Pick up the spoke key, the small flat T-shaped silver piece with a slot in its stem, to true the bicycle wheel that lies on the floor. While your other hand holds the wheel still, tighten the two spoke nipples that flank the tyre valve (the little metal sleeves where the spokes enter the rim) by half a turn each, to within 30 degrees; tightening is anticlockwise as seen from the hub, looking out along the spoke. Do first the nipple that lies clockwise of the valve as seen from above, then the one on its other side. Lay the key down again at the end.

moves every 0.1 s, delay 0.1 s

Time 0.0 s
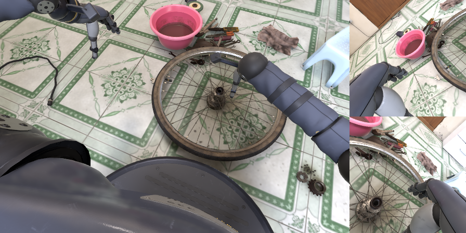C562 R560642364500600500540500592096t515488623i521606624m504606625r487607622l472604602e596592275 L450601372500600500460500408096t515512623i521394624m504394625r487393622l472396602e379540299

hold
Lm500502500
Li498500500m500519499r500511501l500502501
Li496500500m500544485r500542494l502524507
Li495500500m502554462r502563467l506554496
Lm502540457r503549448l507560468
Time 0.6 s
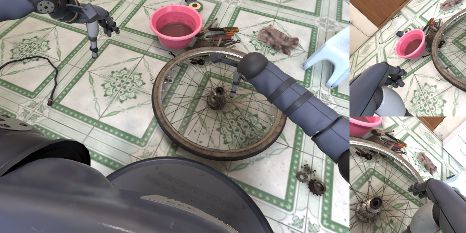C562 R560642365500600500540500592096t515488623i521606624m504606625r487607622l472604602e596592275 L450601372500600500460500408080t515512623i517394624m504440608r488439612l475425609e379540299

Li498500500m502516470l504537455
Ll501510466
Lm500501494
Lm500500496r500500495l501500495
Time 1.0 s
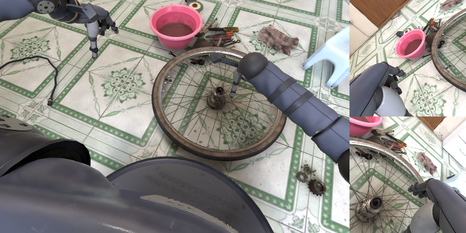C562 R560642365500600500540500592096t515488623i521606624m504606625r487607622l472604602e596592275 L450601372500600500460500408072t515512623i515395624m506456578r490460571l478462564e379540299

Rm500498500 Lm500500497l501499497
Ri498500500m500481499r500489501l500498501 Lr500500498l501500498
Ri496500500m500456485r500458494l502476507 Lr500500499l500499499
Ri495500500m502446462r502437467l506446496
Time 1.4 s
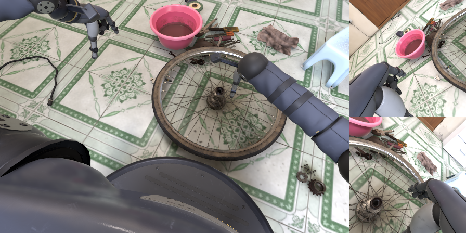C562 R560642365500600500540500592091t515488623i519605624m504582622r487589622l472597606e596592275 L450601372500600500460500408072t515512623i515394624m506456575r490460567l479461560e379540299

Rm502460457r503451448l507440468
Ri498500500m502484470l505463455
Rl501490466
Rm500499494l500500486
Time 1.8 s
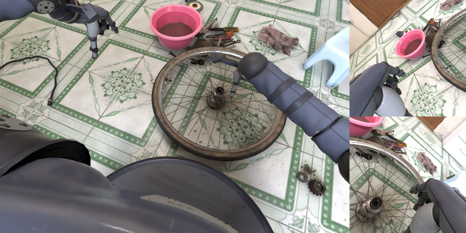C562 R560642365500600500540500592072t515488623i516605624m506544580r490540572l479537570e596592275 L450601372500600500460500408072t515512623i515394624m506456575r490460566l479461560e379540299

Rt500501500i500499500m500500496r500501495l500501494 Lt500499500i500501500
R495494498501497500500t500509501i500491501m500500497 L501504503500497500500t500491502i500509502
R486486494502493501500t500514501i500488501 L503510508500492500500i500508502
R477478491503489502500t500515501i500485501r500500499 L505517512500487500500t500480503i500519503m500500497r500499498l500500498
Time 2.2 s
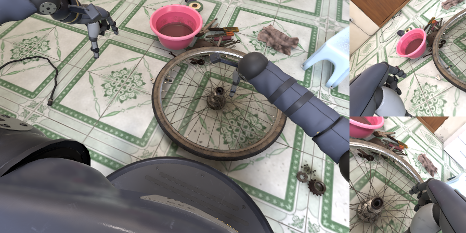C562 R558640364500600501537499593063t515494624i515599625m506544575r490541567l479539560e597592275 L450603373500600500463500407064t515507624i515400625m506456575r490460566l479461560e379542299

R471471488504486502500t500513500i500486500 L507522516500484500500t500496500i500504500m500500499r500499500l500501500
R467467487504484502500t500513500i500487500 L508524518500482500500m500500501
R466466486504484503500t500513500i500488500 L508524518500481500500t500492500i500508500m500500499r500500499l500500499
R466466486504484503500t500512500i500488500e505490504 L507525518501481501500t500502499i500498499m500500501r500501500l500499500
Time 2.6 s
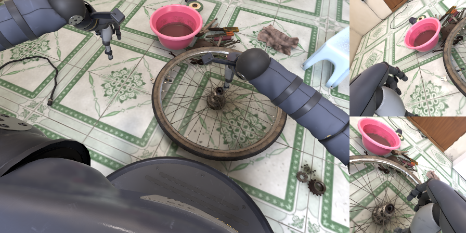C562 R545627359496600507516494598036t515511624i515581625m506544575r490540566l479539560e600590274 L453612380501600499487499401053t515500625i515407626m506456574r490459566l479462560e384560306

R467466487504484503500t500510500i500488500e504488506 L507525518501481501500t500493500i500508500m500500499r500500499l500499499
R467467487504484503500t500509500i500489500 L508525518500481500500t500506499i500493499m500500501r500500501l500500501
R466467487504484503500t500509500i500496500 L508525518500481500500
R466467487504484503500t500503500i500496500 L508525518501481501500
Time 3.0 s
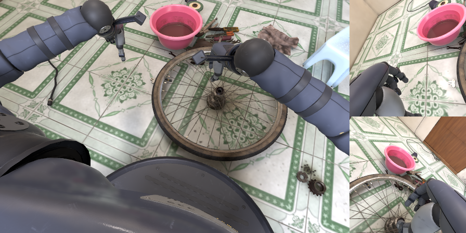C562 R530612353490599512492488599016t515524625i516567625m506544574r490540566l479539560e601586276 L457623388501600499516499401049t515497625i515410626m506456574r490460565l478461559e395578313

R467466487504484503500t500504500 L507525518501481501500
R467466487504483503500t500503499i500495499m500500499l500500499 L507524519500481500500
R466466487505483503500t501512497i501487497m500500497r500500497l501501498 L507525518500482500500
R471471488504486502500t500503499i500497499m500500499r500500499l501500500 L508525518501482501500
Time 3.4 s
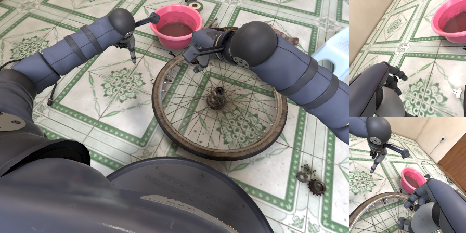C562 R514597347482597515468480593009t515530624i516562625m506544574r490540566l478539559e599581280 L460634396501600499544499410054t515500624i515406625m506456574r490460566l478461560e409589319

R478478491503490502500t500507498i500495498m500500499r500500498l500500499e495488509 L508525518501481501500
R487487495502494502500t499495502i499508502m500500502r500500502l500500501e498492505 L508525518500481500500
Ri499507502 L507524519500481500500
R499500500500499500500 L507524519501481500500
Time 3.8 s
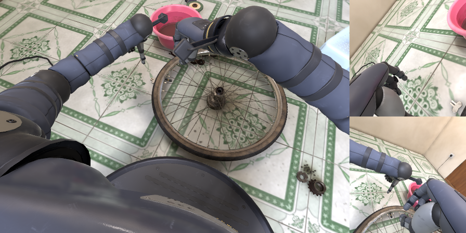C562 R506589344478596516457476587004t515533624i516560625m506544574r490540565l479539559e597577284 L463646404500600499568499427054t515500624i515406625m506456574r490460566l478461560e425596324

L507524518501481500500
R500500500t500499500 L506521516500484500500
L505516512500488501500
L503509507501493501500
